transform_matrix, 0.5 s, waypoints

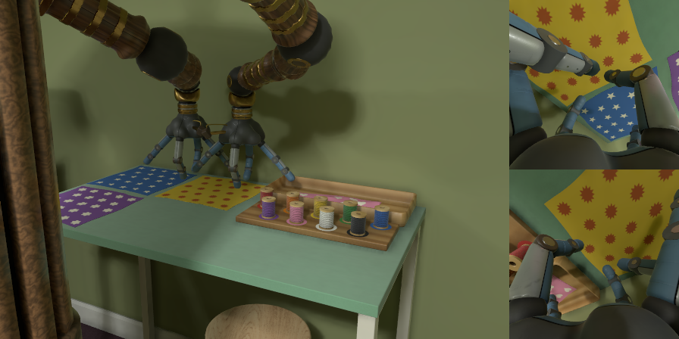R 775 33 834, 0 0 -100, 99 16 0, 60, tips 0 -40 179, 146 0 158, 0 39 179, -146 0 158. L 781 222 834, -1 1 -100, -99 -16 1, 59, tips 0 39 179, 146 0 158, 0 -40 179, -146 0 158. Base. Camera -404 -599 1232, 86 43 -27, 45 -89 0
right matrix: -0.163 0.987 -0.001 0.775 0.987 0.163 0.001 0.033 0.001 -0.001 -1.000 0.834; gripper: 0.060; thumb: 0.000 -0.040 0.179; index: 0.146 0.000 0.158; middle: 0.000 0.039 0.179; ring: -0.146 0.000 0.158
left matrix: 0.156 -0.988 -0.006 0.781 -0.988 -0.156 0.005 0.222 -0.006 0.006 -1.000 0.834; gripper: 0.059; thumb: 0.000 0.039 0.179; index: 0.146 0.000 0.158; middle: 0.000 -0.040 0.179; ring: -0.146 0.000 0.158
base: 0.000 0.000 0.000

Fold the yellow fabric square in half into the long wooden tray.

right matrix: -0.145 0.989 0.004 0.772 0.989 0.145 0.002 0.035 0.001 0.004 -1.000 0.794
left matrix: 0.148 -0.989 0.001 0.781 -0.989 -0.148 -0.002 0.222 0.002 -0.001 -1.000 0.798; gripper: 0.060
